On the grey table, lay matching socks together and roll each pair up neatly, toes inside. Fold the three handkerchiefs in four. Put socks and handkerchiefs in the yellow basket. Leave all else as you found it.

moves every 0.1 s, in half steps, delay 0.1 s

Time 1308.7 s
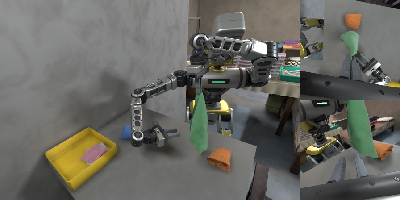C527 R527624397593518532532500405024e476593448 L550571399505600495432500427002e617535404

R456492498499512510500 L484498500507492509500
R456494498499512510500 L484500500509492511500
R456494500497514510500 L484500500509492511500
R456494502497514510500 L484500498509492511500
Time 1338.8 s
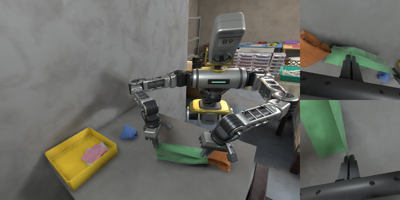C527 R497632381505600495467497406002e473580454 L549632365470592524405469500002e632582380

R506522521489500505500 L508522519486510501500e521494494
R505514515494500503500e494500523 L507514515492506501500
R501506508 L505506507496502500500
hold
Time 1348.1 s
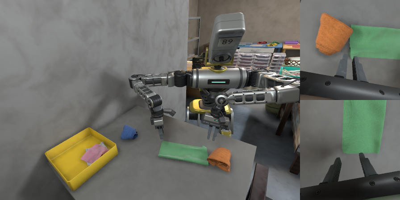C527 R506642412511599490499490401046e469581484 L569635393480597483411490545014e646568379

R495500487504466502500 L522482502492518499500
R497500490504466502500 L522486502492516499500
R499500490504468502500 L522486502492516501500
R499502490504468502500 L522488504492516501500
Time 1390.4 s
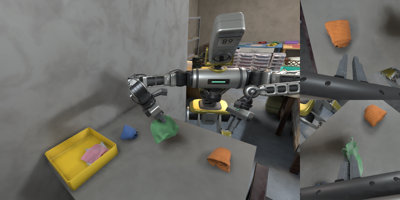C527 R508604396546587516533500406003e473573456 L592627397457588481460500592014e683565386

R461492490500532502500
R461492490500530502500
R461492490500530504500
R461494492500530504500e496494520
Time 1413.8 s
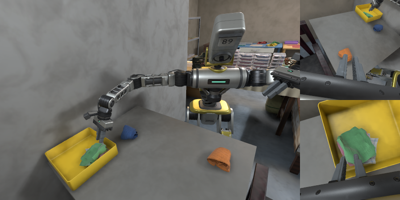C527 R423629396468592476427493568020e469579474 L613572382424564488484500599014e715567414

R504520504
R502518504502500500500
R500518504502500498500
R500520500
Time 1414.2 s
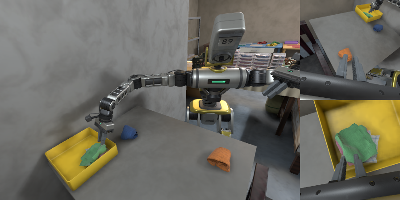C527 R423633396469592477428493569020e469579475 L613572382424564488484500599014e715567414

R500520500
R500518500502500498500
R498518498502500496500
R496520496500500496500
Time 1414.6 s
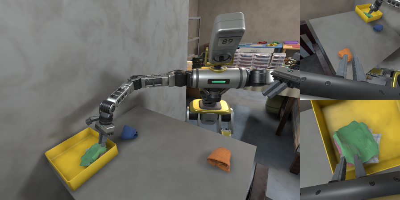C527 R423637397470593478428493569020e469580474 L613572382424564488484500599014e715567414

R496520496500500496500
R494518497502500496500
R494518495502500496500
R494516495
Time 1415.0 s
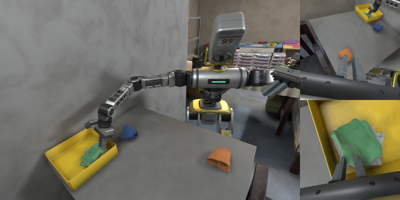C527 R422641396473594479428495569020e469581471 L613572382424564488484500599014e715567414

R492516495500500496500
R493516493
R491516491500500498500
R495512493500500498500
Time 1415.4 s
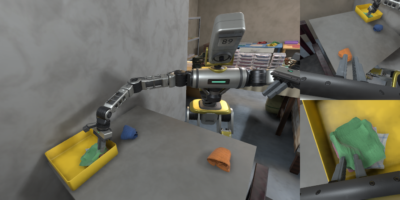C527 R421645394475595479427496569020e470582468 L613572382424564488484500599014e715567414

R496508498
hold
R498500500
hold
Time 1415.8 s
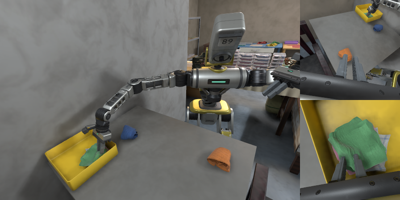C527 R420646394476595480427497569020e470583466 L613572382424564488484500599014e715567414

hold
R500502498
hold
R500506498
R500508498
R500510496502500498500
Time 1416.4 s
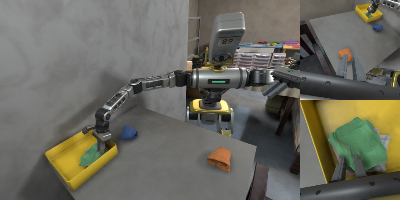C527 R420647393476595480427497569020e470583465 L613572382424564488484500599014e715567414

R498510496
hold
R498504500
hold
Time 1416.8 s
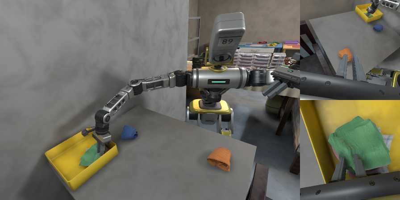C527 R420649393477595480427497569020e471584463 L613572382424564488484500599014e715567414

R500502498
hold
hold
hold
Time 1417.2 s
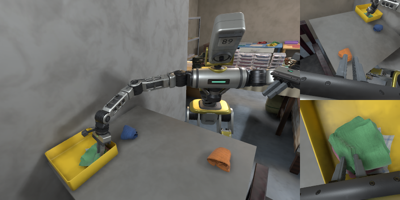C527 R419649392477595480427496569020e471584463 L613572382424564488484500599014e715567414

R500494500
R500488502498500502500
R500476502
R500466502498502502500
R500460500498500502500
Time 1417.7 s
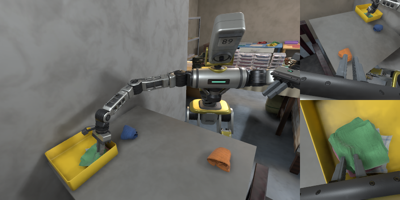C527 R419646393476595480427496569020e470583465 L613572382424564488484500599014e715567414

R500462502498500504500
R504464502496500504500
R506464505496500504500
R510464505496500504500
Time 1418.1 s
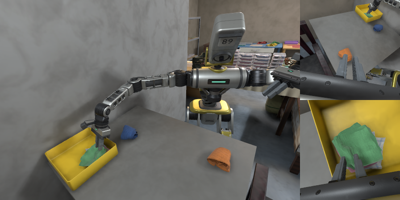C527 R420638393474594478428496569020e470581468 L613572382424564488484500599014e715567414

R513466507496500504500
R515466508496500504500
R517466510496500504500
R521466512496500504500
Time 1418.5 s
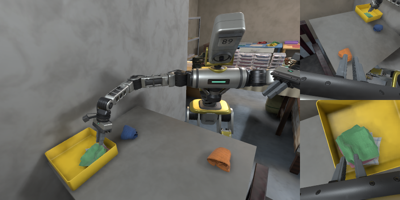C527 R422630394471592474428497569020e469580474 L613572382424564488484500599014e715567414

R523468510496500504500
R517476508498500504500
R512488505
R506496503
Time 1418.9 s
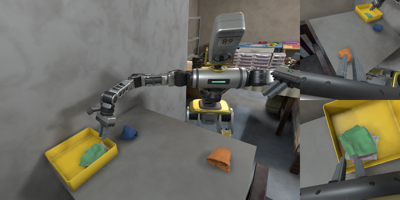C527 R427624397468591472428496569020e469579480 L613572382424564488484500599014e715567414

hold
hold
R512498499500500500540
R528494497498498500540
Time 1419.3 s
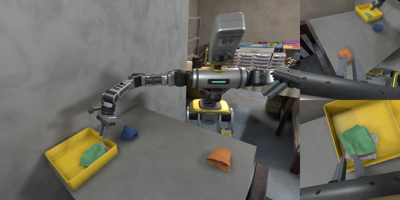C527 R427623397468590472428496569020e469579480 L613572382424564488484500599014e715567414

R553490493498498500540
R575488489498498500540
R586490486498498500538
R588490489498498500500
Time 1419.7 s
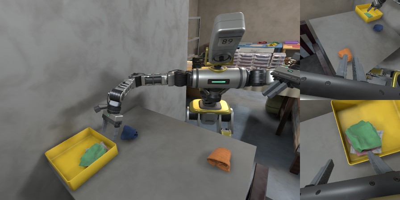C527 R438621396468590470427497568099e469579482 L613572382424564488484500599014e715567414

R587492491498498500500
R588492489498498500500
R588494489498496500500
R588496489e500490484 Le498500500
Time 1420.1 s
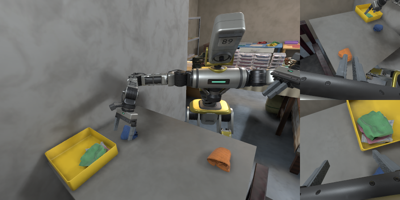C527 R455620394468589468426498568109e469579482 L613572382424564488484500599014e715567414

R588496489498498500500
R588494489498498500500
R587498491498498498500
R585498490498498500500
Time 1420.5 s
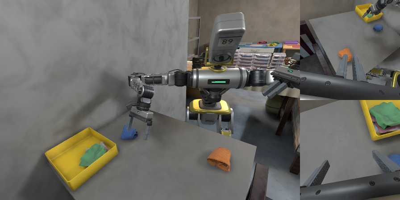C527 R476618391469589466425499566109e469577477 L613572382424564488484500599014e715567414

R587500491498496500500
R588500489
R587502491498498500500
R588502489e512482435
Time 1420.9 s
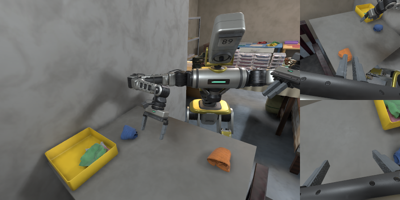C527 R495618389469588464424500565109e470576467 L613572382424564488484500599014e715567414

R588504489e517482429
R588504489500498500500
R590508489
R590508489498498500500
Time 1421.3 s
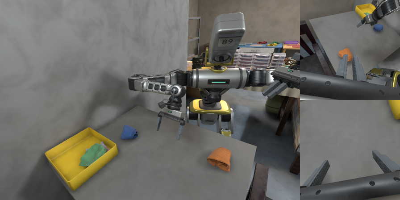C527 R513619387469588463423500564109e474573452 L613572382424564488483500599014e715568414

R590510489
R590512489
R588512489500498500500e558494421
R587514491498498502500e562496426
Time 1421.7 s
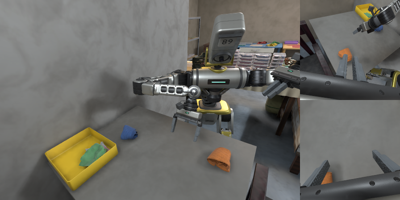C527 R533621384470587462423500564109e483573434 L613572382424564487483500599014e715567414

R587516493e567500430
R585518494500498500500e573504437
R585516496500498500500e574486445
R583518498e577480451
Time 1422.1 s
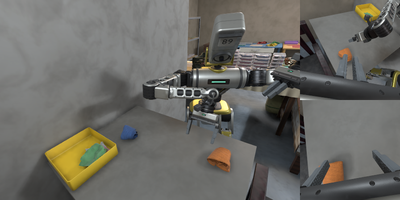C527 R552624383469587461422500563109e498572418 L613572382424564488483500599014e715567414

R582522500498498500500
R580528504
R578536506
R572542507
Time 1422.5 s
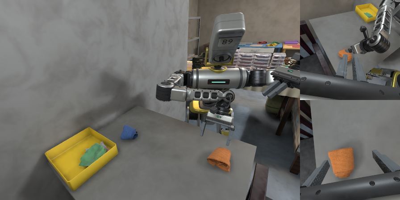C527 R569629383469586460422500562109e515571408 L613572382424564488484500599014e715567414

R554534505
R534522503
R516510502
hold
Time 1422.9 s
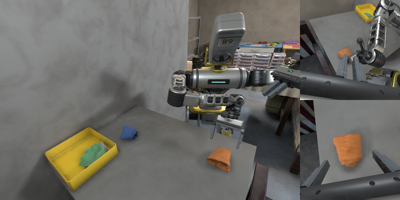C527 R581636384469586460422500562109e527577404 L613572382424564488484500599014e715567414

hold
hold
R498504498
R496512496
R493522491
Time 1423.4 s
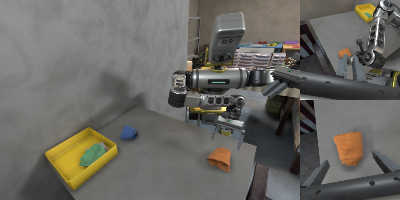C527 R582637384469586460421501562109e527577404 L613572382424564488484500599014e715567414

R491530487e496510500
R489534485e496512500
R489536487502502500500e494514501
R487536487e496518502
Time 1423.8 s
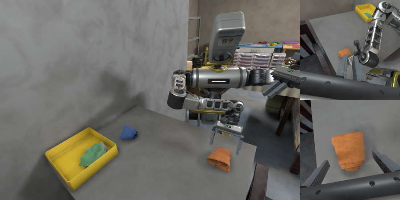C527 R580644381469587461422500562109e527579404 L613572382424564488483500599014e715567414

R489534487500500500500e496516502
R489536489
R491534487
R493526491
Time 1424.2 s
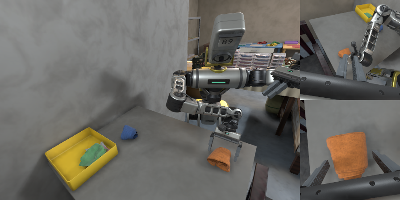C527 R577651378469587461422500562109e525583405 L613572382424564488484500599014e715567414

R496516496
R498508498
hold
hold
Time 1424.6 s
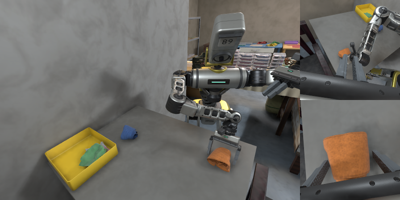C527 R577654377469587461422500562109e525585405 L613572382424564488484500599014e715567414

hold
R500500500500500500497
R500500500500500500496
hold
R500500500500500500497
hold
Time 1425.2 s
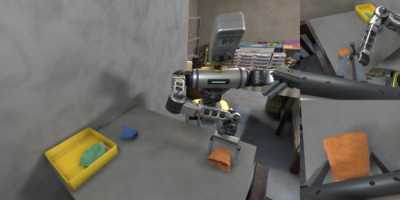C527 R576655377469587461422500562105e525585405 L613572382424564488484500599014e715567414

R500500500500500500497
hold
R500500500500500500497
hold
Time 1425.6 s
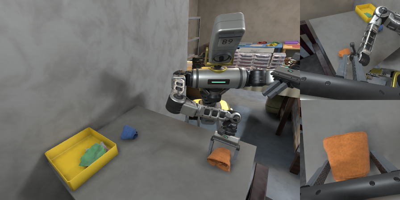C527 R576655377469587461422500562099e525585405 L613572382424564488484500599014e715567414

R500500500500500500497
hold
R500500500500500500497
hold
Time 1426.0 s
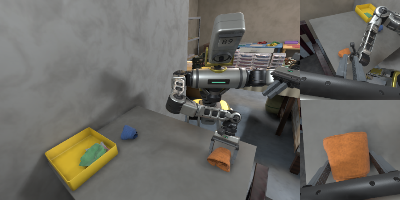C527 R576655377469587461422500562093e525585405 L613572382424564488484500599014e715567414

R500500500500500500497
hold
R500500500500500500497
hold
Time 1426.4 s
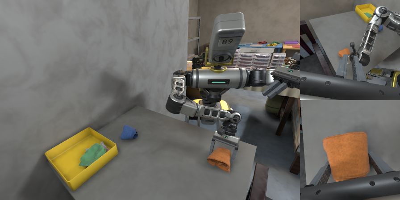C527 R576655377469587461422500562087e525585405 L613572382424564488484500599014e715567414

R500500500500500500497
hold
R500500500500500500497
hold
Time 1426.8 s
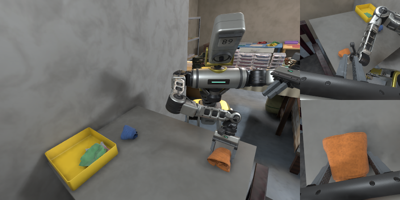C527 R576655377469587461422500562081e525585405 L613572382424564488484500599014e715567414

R500500500500500500497
hold
R500500500500500500497
hold
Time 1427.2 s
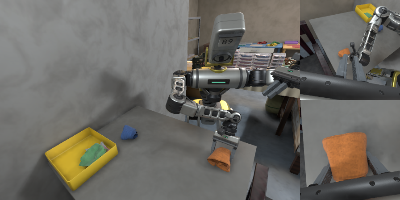C527 R576655377469587461422500562075e525585405 L613572382424564488484500599014e715567414

R500500500500500500497
hold
R500500500500500500497
hold
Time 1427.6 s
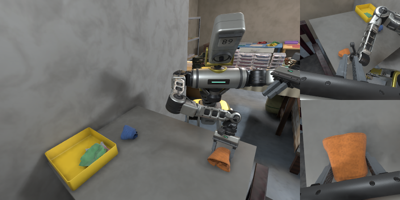C527 R576655377469587461422500562070e525585405 L613572382424564488484500599014e715567414

R500500500500500500497
hold
R500500500500500500497
hold
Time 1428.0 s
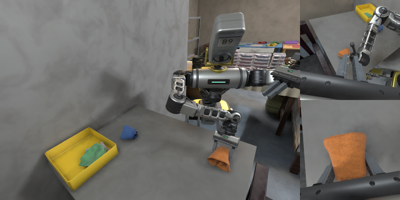C527 R576655377469587461422500562064e525585405 L613572382424564488484500599014e715567414

hold
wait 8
R500500500500500500497
R500500500500500500509
R500500500500500500497
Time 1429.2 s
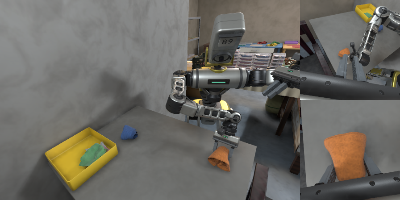C527 R576655377469587461422500562059e525585405 L613572382424564488484500599014e715567414

hold
hold
R500500500500500500497
hold
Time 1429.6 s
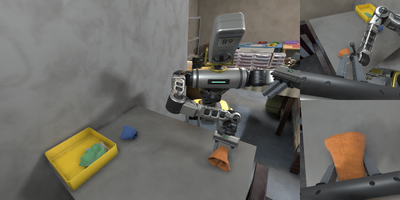C527 R576655377469587461422500562052e525585405 L613572382424564488484500599014e715567414

R500500500500500500497
hold
R500500500500500500497
hold
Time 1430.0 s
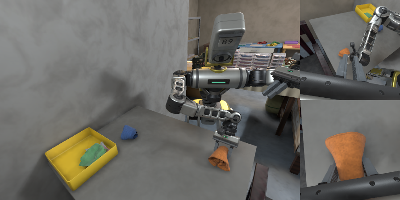C527 R576655377469587461422500562046e525585405 L613572382424564488484500599014e715567414

R500500500500500500497
hold
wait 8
R500496498
R500492498
